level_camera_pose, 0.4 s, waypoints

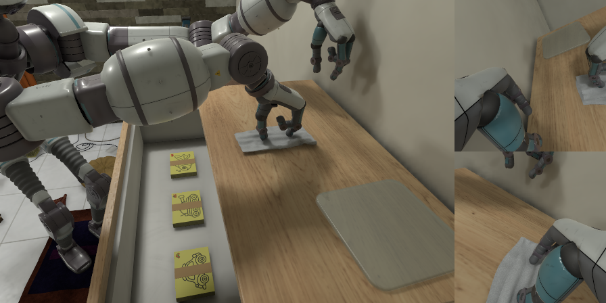R 136 404 597, -1 100 10, 98 -1 20, 31, tips 21 22 154, 22 94 155, 8 54 93. L 285 297 757, 1 100 0, -57 0 82, 22, tips 21 -28 153, 22 -88 155, 9 -54 93. Camera 1377, 1 62 79, 100 -1 0
R534601399499600510598499520031t500500500i500500500m500500500 L571574439501600500443500582022t500500500i500500500m500500500

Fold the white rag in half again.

R534602399499600510598499520031t501500499i500499500
